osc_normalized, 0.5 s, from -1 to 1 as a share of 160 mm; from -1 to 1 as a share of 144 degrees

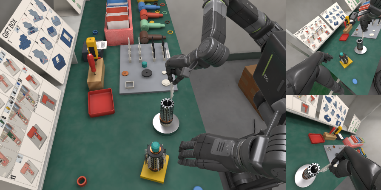R 466 -7 249, 6 -7 -100, 69 -72 9, 0, tips 15 39 124, 17 52 126, 6 45 63, -10 43 56, -22 42 51. L 436 351 333, -9 -15 -98, -86 50 0, 96, tips 15 12 123, 21 -106 124, 4 -106 125, -13 -107 122, -28 -104 102. Base. Camera 594 593 840, -1 -67 -74, -100 6 -3

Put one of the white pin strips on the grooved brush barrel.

[-0.006, 0.006, -0.059, -0.015, -0.016, -0.003, 1.00, 0.000, 0.000, 0.000, 0.000, 0.000, 0.000, 0.000, 0.000, 0.000, 0.000, 0.000, 0.000, 0.000, 0.000, 0.000, -0.001, 0.002, 0.000, 0.000, 0.000, 0.000, -1.00, 0.000, 0.000, 0.000, 0.000, 0.000, 0.000, 0.000, 0.000, 0.000, 0.000, 0.000, 0.000, 0.000, 0.000, 0.000, 0.000, 0.000, 0.000]
